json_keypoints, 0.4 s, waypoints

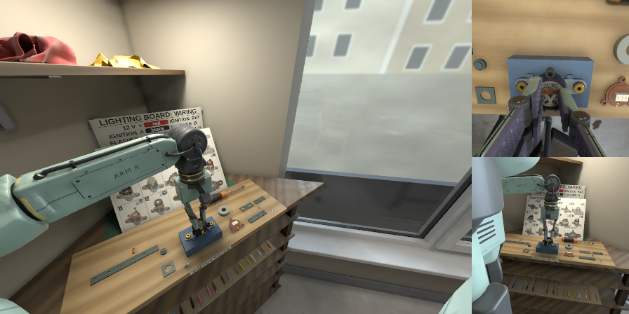R 580 -106 106, 0 2 -100, 12 -99 -2, 17. Base. Camera 236 -44 485, 77 -43 -47, -48 -87 0
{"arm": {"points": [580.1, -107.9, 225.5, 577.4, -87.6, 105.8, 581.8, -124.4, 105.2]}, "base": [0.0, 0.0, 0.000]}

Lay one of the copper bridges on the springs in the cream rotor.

{"arm": {"points": [580.3, -108.2, 222.0, 577.7, -88.4, 102.3, 582.0, -124.2, 101.7]}, "base": [-0.1, 0.1, 0.000]}
